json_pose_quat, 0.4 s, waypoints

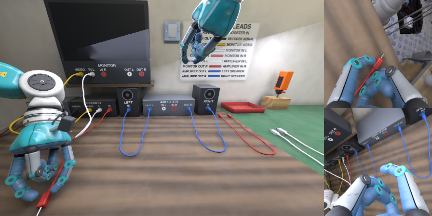R 485 -78 1083, 60 26 -76, -69 -30 -65, 0, tips 0 18 96, 15 0 123, 0 -16 68, -15 0 123. L 310 226 842, -55 -25 -80, -73 -33 60, 0, tips 0 -18 96, 16 0 123, 0 16 68, -15 0 123. Base. Head 0 20. Camera 170 0 1061, 94 0 -35, 0 -100 0
{"right": {"position": [0.485, -0.078, 1.083], "rotation": [0.292, -0.785, 0.512, -0.191], "gripper": 0.000, "thumb": [0.000, 0.018, 0.096], "index": [0.015, 0.000, 0.123], "middle": [0.000, -0.016, 0.068], "ring": [-0.015, 0.000, 0.123]}, "left": {"position": [0.310, 0.226, 0.842], "rotation": [0.268, 0.796, -0.514, -0.172], "gripper": 0.000, "thumb": [0.000, -0.018, 0.096], "index": [0.016, 0.000, 0.123], "middle": [0.000, 0.016, 0.068], "ring": [-0.015, 0.000, 0.123]}, "base": [0.000, 0.000, 0.000], "head": [0.002, 0.352]}

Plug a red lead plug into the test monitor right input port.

{"right": {"thumb": [0.000, 0.024, 0.085], "middle": [0.000, -0.017, 0.078]}, "left": {"position": [0.309, 0.226, 0.833], "thumb": [0.000, -0.023, 0.085], "middle": [0.000, 0.017, 0.077]}}
